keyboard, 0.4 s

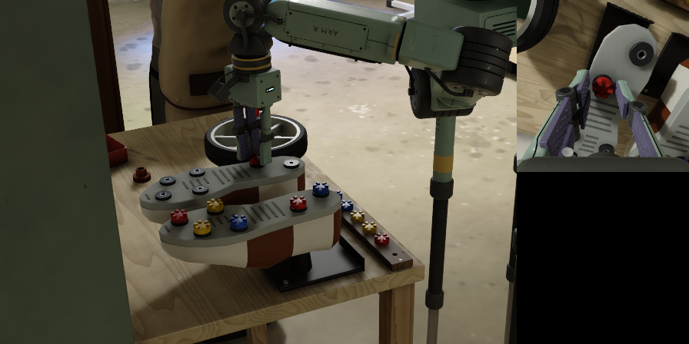R -34 603 1328, 0 100 0, 65 0 -76, 31. Base. Camera 756, -2 44 90, 100 5 0

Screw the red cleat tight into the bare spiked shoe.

> q46
